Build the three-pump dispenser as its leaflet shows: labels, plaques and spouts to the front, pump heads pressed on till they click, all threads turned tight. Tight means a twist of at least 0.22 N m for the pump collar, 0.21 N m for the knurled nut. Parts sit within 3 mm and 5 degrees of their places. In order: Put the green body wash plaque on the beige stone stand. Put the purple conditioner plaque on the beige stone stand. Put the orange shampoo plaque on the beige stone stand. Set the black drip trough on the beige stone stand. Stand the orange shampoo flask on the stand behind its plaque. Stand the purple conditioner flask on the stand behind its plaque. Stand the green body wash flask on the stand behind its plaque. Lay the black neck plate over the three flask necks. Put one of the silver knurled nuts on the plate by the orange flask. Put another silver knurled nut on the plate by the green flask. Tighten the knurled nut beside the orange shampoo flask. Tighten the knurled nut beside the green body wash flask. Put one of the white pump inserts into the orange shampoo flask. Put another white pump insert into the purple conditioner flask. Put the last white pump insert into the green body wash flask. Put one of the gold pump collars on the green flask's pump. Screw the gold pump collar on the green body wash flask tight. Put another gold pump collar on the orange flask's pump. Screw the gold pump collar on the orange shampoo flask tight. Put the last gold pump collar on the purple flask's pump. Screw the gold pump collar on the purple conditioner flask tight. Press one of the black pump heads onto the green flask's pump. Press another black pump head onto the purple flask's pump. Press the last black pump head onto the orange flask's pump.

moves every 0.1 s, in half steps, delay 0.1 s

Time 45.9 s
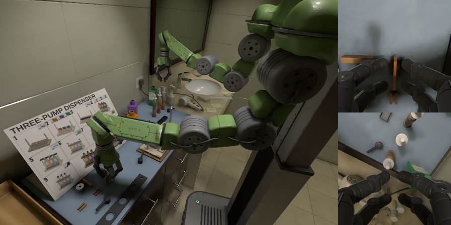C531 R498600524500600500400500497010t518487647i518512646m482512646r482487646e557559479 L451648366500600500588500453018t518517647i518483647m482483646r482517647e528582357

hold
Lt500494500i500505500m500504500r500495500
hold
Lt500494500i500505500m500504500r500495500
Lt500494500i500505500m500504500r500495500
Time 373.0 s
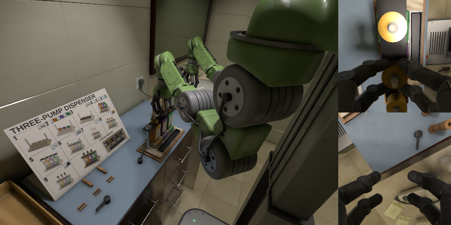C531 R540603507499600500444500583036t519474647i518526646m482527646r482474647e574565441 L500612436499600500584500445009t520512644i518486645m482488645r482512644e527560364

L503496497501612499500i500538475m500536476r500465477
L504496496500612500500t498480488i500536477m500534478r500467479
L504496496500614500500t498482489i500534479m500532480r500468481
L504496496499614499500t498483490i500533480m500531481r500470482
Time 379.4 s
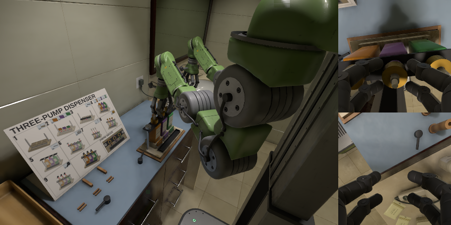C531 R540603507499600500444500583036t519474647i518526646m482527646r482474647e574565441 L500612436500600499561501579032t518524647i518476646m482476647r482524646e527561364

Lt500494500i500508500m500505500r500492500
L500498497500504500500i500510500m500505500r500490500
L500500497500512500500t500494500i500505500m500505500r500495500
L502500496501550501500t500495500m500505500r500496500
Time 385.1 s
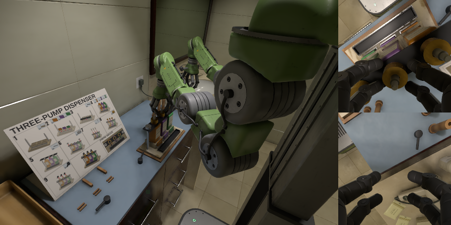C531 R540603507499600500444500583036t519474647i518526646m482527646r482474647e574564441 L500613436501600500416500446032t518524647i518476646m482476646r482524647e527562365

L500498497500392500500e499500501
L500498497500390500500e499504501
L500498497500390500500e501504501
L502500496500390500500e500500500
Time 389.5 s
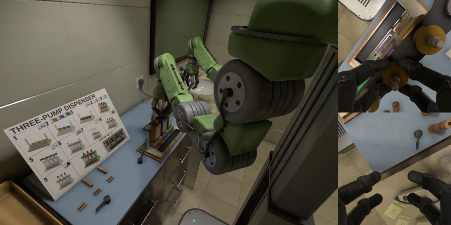C531 R540603507499600500444500583036t519474647i518526646m482527646r482474647e574564441 L500614436500600500400500493010t520512645i518486645m482490644r482512645e526572366

L500496494499610501500t497482491i502531483m502524486r502475486e498496504
L500496494499610501500i502531483m502524486r502475486e498498504
L500496494500610500500i502531483m502525486r502475486e498496504
L499496496500610500500i502530483m502524486r502475486e497496503
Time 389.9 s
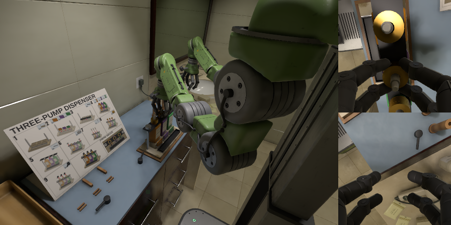C531 R540603507499600500444500583036t519474647i518526646m482527646r482474647e574564441 L500614436500600499427501568010t520513645i518486645m482490644r482512645e526572366

L499496496500610500500i502530484m502524487r502475487
L500496497500610503500i502530484m502524487r502476487
L500496497501610501500i502530484m502524487r502476487
L500496497500610500500i502529484m502524487r502476487
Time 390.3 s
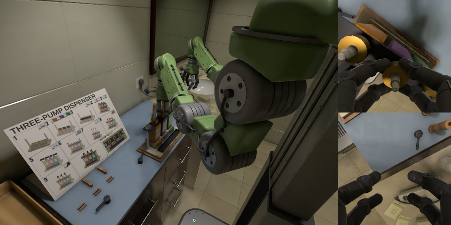C531 R540603507499600500444500583036t519474647i518526646m482527646r482474647e574564441 L500614436500600499491501600010t520513645i518486645m482490645r482512645e526573367

L500496497500604500500t497483491i502529484m502523487r502476487
L501496499501566501500i502529484m502523487r502477487
Li502529484m502523487r503477487
Lt497482491i503530484m503524487r503476487
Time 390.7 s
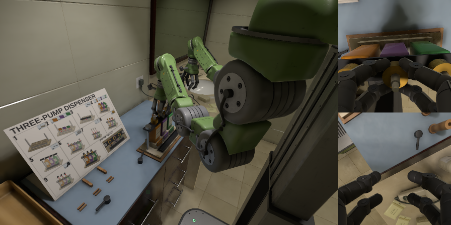C531 R540603507499600500444500583036t519474647i518526646m482527646r482474647e574564441 L500614435499600499557501582010t520513645i518486645m482490645r482512645e526577368

Li503530483m503524487r503476487
Lt498486494i502524488m502519491r502481491
Lt499495498i501509497m501507497r501493497
L501494499500496500500t500501500i500499500m500499500r500501500
L501496499500494500500t500501500i500499500m500499500r500501500
L501496499501486501500t500501500i500499500m500499500r500501500
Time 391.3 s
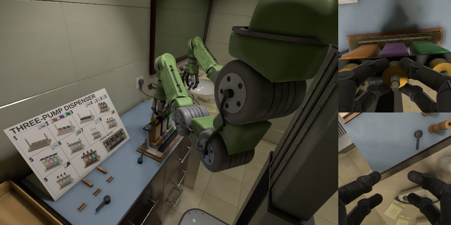C531 R540603507499600500444500583036t519474647i518526646m482527646r482474647e574564441 L500614436500600499556501583014t520514646i518484646m482488645r482513645e526576368

L501496499501450501500t500502500i500499500m500499500r500502500
L500496497500410500500t499506500i500495500m500493500r500507500
L500498497500392500500t498509500i500492500m500490500r500510501
L500498497500388500500m500489500r500511501
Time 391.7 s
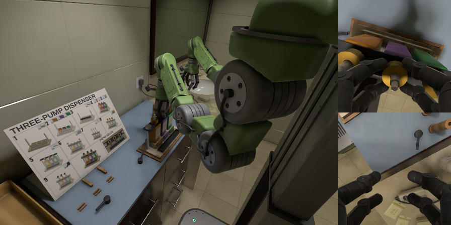C531 R540603507499600500444500583036t519474647i518526646m482527646r482474647e574564441 L500613436499600499514501599022t520519646i518481646m482483646r482517645e526574367

L502500496500388500500i500497500m500494500r500506501
L502500496501388501500t500501501m500498501r500502501
L500498497501390501500
L500498497500390500500
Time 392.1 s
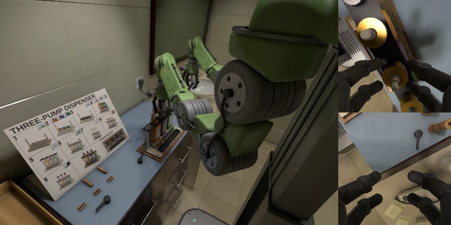C531 R540603507499600500444500583036t519474647i518526646m482527646r482474647e574564441 L500613436500600499435500576033t519524646i518476646m482475646r482525646e526569366

L502500496500390500500
L502500496500388500500
L500498497500390500500
L500496497500390500500
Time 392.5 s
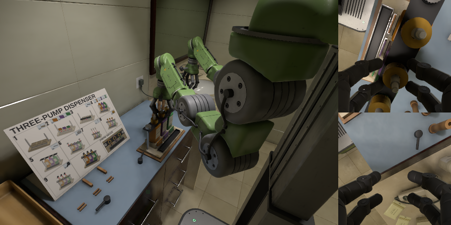C531 R540603507499600500444500583036t519474647i518526646m482527646r482474647e574564441 L500614436500600499400500503032t519524647i518476646m482476647r482524647e527564365

L500498497500388500500e500488500
L500498497500388500500e500500500
L501498499501390501500e500502500
L501498499501390501500e500498500
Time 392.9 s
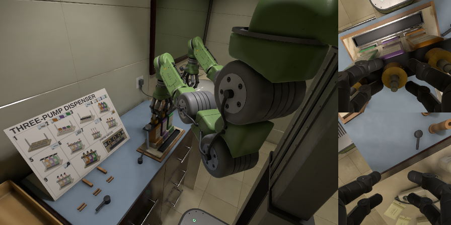C531 R540603507499600500444500583036t519474647i518526646m482527646r482474647e574564441 L500613436501600500430500428032t519524647i518476646m482476647r482524647e527562364

L502498496500388500500e500502500
L502500496500388500500
L502500496500390500500e500498500
Re499498501 L500498497500390500500e499506501
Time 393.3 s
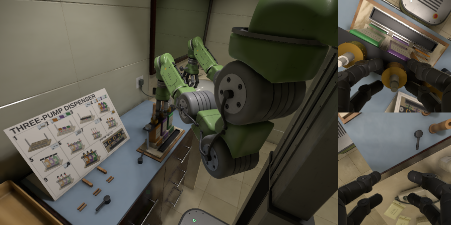C531 R540603507499600500444500583036t519474647i518526646m482527646r482474647e574564441 L500613436500600500507500400032t519524647i518476646m482476647r482524647e527561364

L500498497500388500500
L500498497501388501500
L502498496501390501500
L503498497500398500500
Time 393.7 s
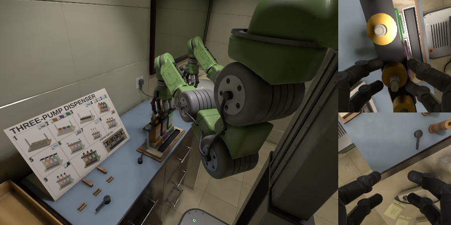C531 R540603507499600500444500583036t519474647i518526646m482527646r482474647e574564441 L500613436499600500578500438032t519524647i518476646m482476647r482524647e527560364

L502498496500436500500
L500498497501476499500
hold
hold
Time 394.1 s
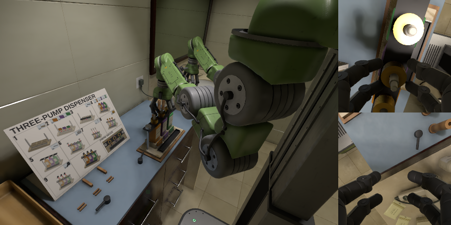C531 R540603507499600500444500583036t519474647i518526646m482527646r482474647e574564441 L500613436500600500596500473032t519524647i518476646m482476647r482524647e527557363

L503498497501504501500t500497500i500502501m500503500r500497500
Lt500495500i500504501m500505500r500495500
Re499498501 L500498497500504500500t500495500i500504500m500505500r500495500e498512504
L500500497500512500500t500495500i500506500m500505500r500495500
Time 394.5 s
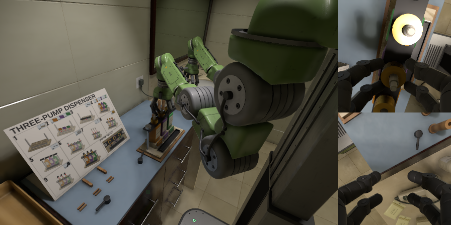C531 R540603507499600500444500583036t519474647i518526646m482527646r482474647e574564441 L500613436500600501596501471026t519521647i518478647m482479647r482521647e528557363

L500500497500552500500t500498500i500503500m500502500r500498500
L500500497500592500500t500489496i500516494m500516494r500484494
L500500497500610500500t500477489i500532483m500532483r500468483
L503498497500614500500t499476488i500534481m500534481r500466481
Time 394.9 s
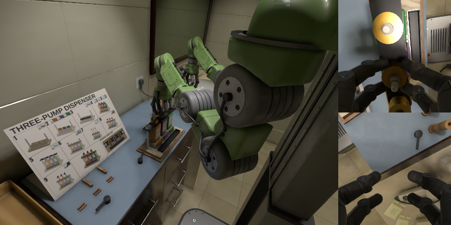C531 R540603507499600500444500583036t519474647i518526646m482527646r482474647e574564441 L500614436500600501572500431013t519514645i518486645m482485645r482514645e527560364

L503496497500614500500t499483492i500526487m500527487r500475487
L503496497500614500500t499486493i500523489m500523488r500478489
L504496496500614500500t499489495i500519491m500520491r500481491
L504496496500614500500t499491496i500517493m500517493r500484493
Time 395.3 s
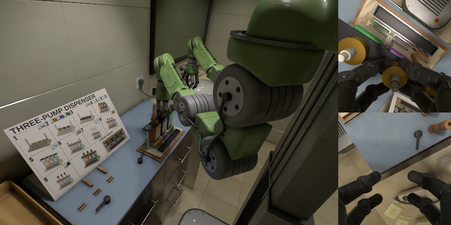C531 R540603507499600500444500583036t519474647i518526646m482527646r482474647e574564441 L500614436500600500495500400008t520512645i518487645m482487645r482513645e527564364

L503496497500614500500t499492497i500515494m500515494r500486494
L503496497500616500500t499493497i500513495m500514495r500487495
L503496494500616500500t499493497i500512495m500512495r500488495
L502498496500614500500t499495497i500510496m500510496r500490496
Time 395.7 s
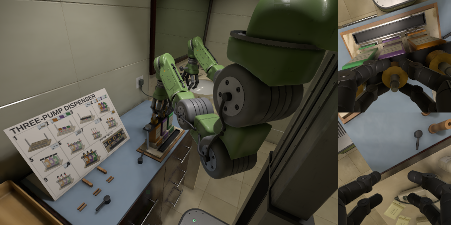C531 R540603507499600500444500583036t519474647i518526646m482527646r482474647e574564441 L500614436500600500421500439010t520513645i518487645m482487646r482513645e527568365

L502498496499614499500t499496498i500507497m500508496r500492497
L502498496500606500500t499496498m500507497r500493497
L502498496500568500500m500508497r500491497
Lt498493497i500514494m500512495r500485494
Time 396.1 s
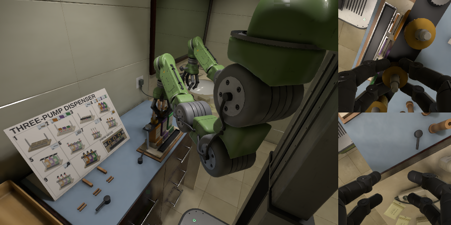C531 R540603507499600500444500583036t519474647i518526646m482527646r482474647e574564441 L500614436500600500401500513011t520512645i518486645m482488645r482515646e526572366

Lt498492497i500517493m500512495r500482493
Li500516493
L500496494500504500500t498490495i500519491m500514493r500480491
L502496496500518500500t498482491i500530484m500526486r500469483
L502496496500532500500t498480489i500532482m500528484r500467481
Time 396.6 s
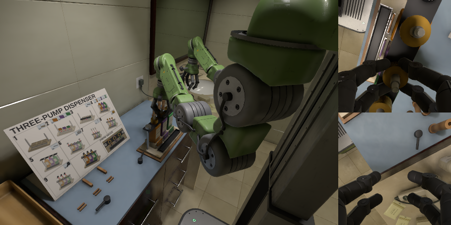C531 R540603507499600500444500583036t519474647i518526646m482527646r482474647e574564441 L500614436501600499402501518009t520512645i518486645m482489645r482514645e526572367

L500496494500524500500e499496501
L499496496501510501500t497483491i500529484m500525485r500471484
Lt496486492i500526486m500521487r500474486
Lt496488494i500524488m500519489r500477488
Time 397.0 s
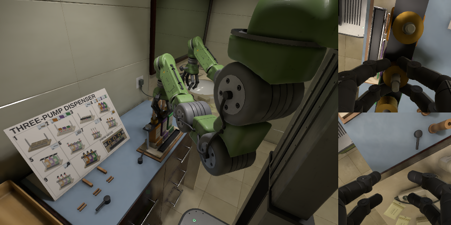C531 R540603507499600500444500583036t519474647i518526646m482527646r482474647e574564441 L500614436501600499405501532007t522510644i518487645m482491644r482512645e526572366

L499496496499504501500t496489495i500521490m500517491r500479490
L499496496499518501500t496490495i500520490m500516491r500480490
L499496496500532500500i500520491m500515492r500481491e500492500
L499496496500526500500t496491495i500519491m500514492r500482491
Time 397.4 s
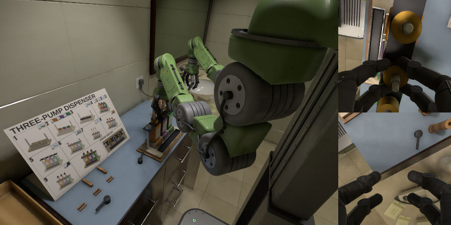C531 R540603507499600500444500583036t519474647i518526646m482527646r482474647e574564441 L500614436500600499406501534007t522510644i518487645m482491644r482512645e526572367

Lt496492496i500518492m500513493r500483492
Lm500512493r500484492
Lt496493497i500517493m500511494r500484493
L497496494501504501500
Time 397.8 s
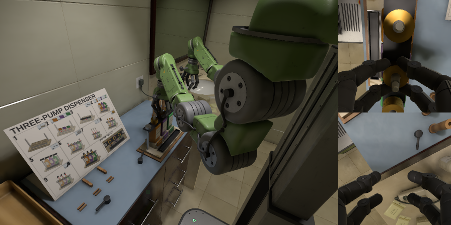C531 R540603507499600500444500583036t519474647i518526646m482527646r482474647e574563441 L500614436501600499411501546007t522509644i518486645m482492644r482512645e526571367

L497496494501520501500r500485493
L497496494499532501500
L497496494499526501500t496495497i500515494m500508495r500487494
Lt496497498i500514494m500506496r500488495
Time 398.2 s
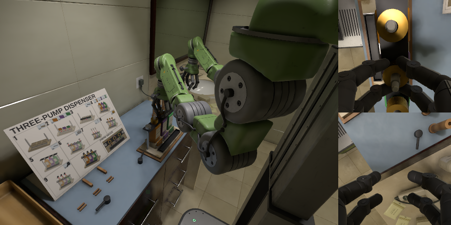C531 R541603507499600500444500583036t519474647i518526646m482527646r482474647e574563441 L500614436501600499418501557007t523508644i518485645m482494644r482512645e526572367

Lt495499499i500512495m500503497r500491496
Lt495500499i500510496m500501498r500493497
L497496494500506500500t495501500i500510497
L497494494500520500500t495500499i500511496m500502498r500492497
L497494494500534503500t495498499i500514495m500505497r500489496
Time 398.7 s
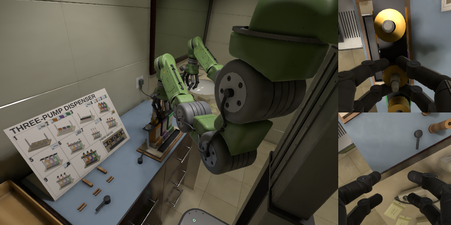C531 R540603507499600500444500583036t519474647i518526646m482527646r482474647e574563441 L500614436501600499420501559008t523508644i518485645m482494644r482512645e526572367

L497494494500528503500t495497498i500515494m500506496r500488495
Lt495495498i500518493m500508496r500486494
Lt495497499i500516495m500505497r500489496
Lt495501501i500513496m500503498r500491497
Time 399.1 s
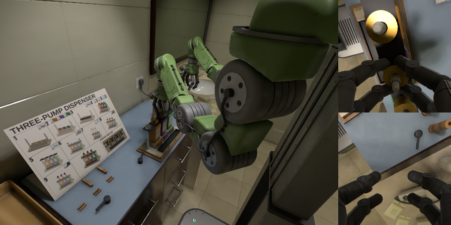C531 R541603507499600500444500583036t519474647i518526646m482527646r482474647e574563441 L501614436500600500429501571003t523504642i518485645m482496643r482511644e526573367

Lt496502502i500512497m500501499r500493498
Lt496506502i500506498m500495501r500498499
Lt496514504i500497500m500486503r500507501
Lt496520504i500490500m500479503r500514501
Lt496523504i500489500m500477503r500515501
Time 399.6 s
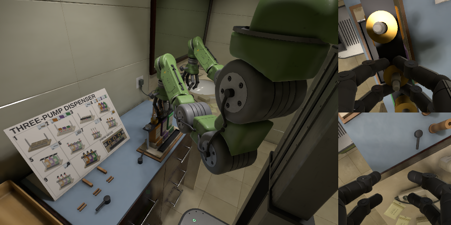C531 R541603507499600500444500583036t519474647i518526646m482527646r482474647e574563441 L501614436500600499430500571005t523505642i518484646m482495643r482513645e526573367

Lt496527505m500477503r500513501
Lt497516502m500491501r500506501
Lt499502500i500499500m500499500r500501500
L503494497t500496500r500498500
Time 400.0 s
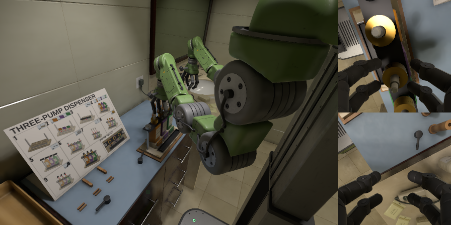C531 R540603507499600500444500583036t519474647i518526646m482527646r482474647e574563441 L500614436500600499430500572041t519531647i518474646m482471647r482528647e526573367

L503470494m500503500
L499442493t500497500
L482428486m500501500
L460432477
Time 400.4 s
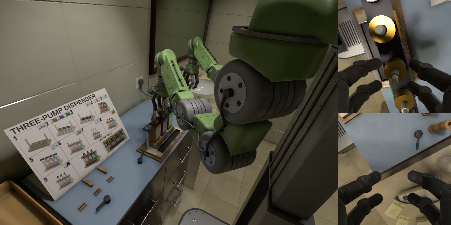C531 R540603507499600500444500583036t519474647i518526646m482527646r482474647e574563441 L500607436500600499430500572037t519527647i518474646m482474647r482526647e526568367

L435460464
L417492454
L410512449500498500500
L412518448500492500500
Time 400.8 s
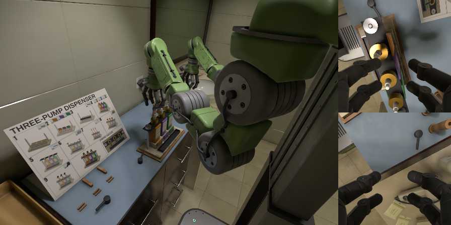C531 R540603507499600500444500583036t519474647i518526646m482527646r482474647e574563441 L487599429500600499430500572036t518526647i518474646m482474647r482526647e521562365

L422520438503484500500
L437518428504476502500
L474516415503472500500
L513514410504472499500
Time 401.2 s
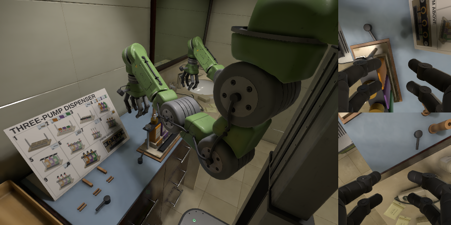C531 R540603507499600500444500583036t519474647i518526646m482527646r482474647e574563441 L470603416500600501423500564036t518526647i518474646m482474647r482526647e515567358

L541528417504472499500
L553548433504472499500
L542574454503470497500
L524594473502470496500
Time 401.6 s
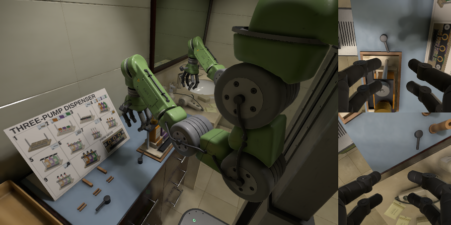C531 R540603507499600500444500583036t519474647i518526646m482527646r482474647e574563441 L474608401500600505412498548036t518526647i518474646m482474647r482526647e524574342

L510602488503472497500
L504602496503474497500
L502590496503478497500
L502570496504484499500
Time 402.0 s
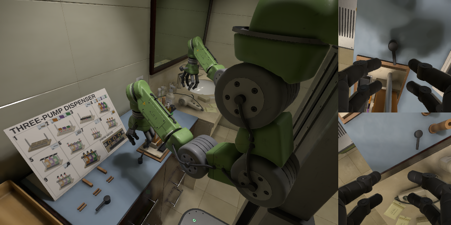C531 R540603507499600500444500583036t519474647i518526646m482527646r482474647e574563441 L479631396501600507403499526036t518526647i518474646m482474647r482526647e529586336

L502538496503490500500
hold
hold
L501498499
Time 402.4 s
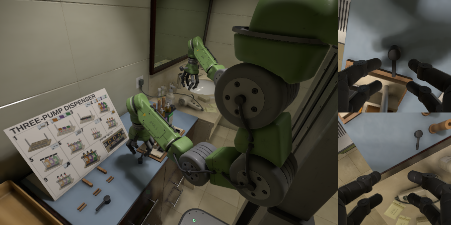C531 R540603507499600500444499583036t519474647i518526646m482527646r482474647e574563441 L479641396501600509402500517036t518526647i518474646m482474647r482526647e531590335

hold
hold
L501526499
L503550500
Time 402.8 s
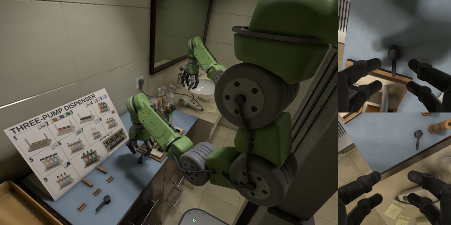C531 R540603507499600500444500583036t519474647i518526646m482527646r482474647e574563441 L479641396501600509402500518036t518526647i518474646m482474647r482526647e531590335

L503552500
L501540499
L500522497
L502508496
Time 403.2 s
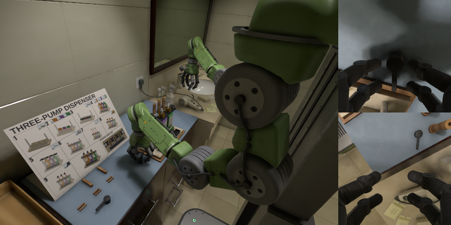C531 R540603507499600500444500583036t519474647i518526646m482527646r482474647e574563441 L479652396501600509402500518036t518526647i518474646m482474647r482526647e531594335

hold
hold
Lt500497500i500502500m500503500r500497500
Lt500494500i500504500m500505500r500495500
Li500504500m500505500r500495500
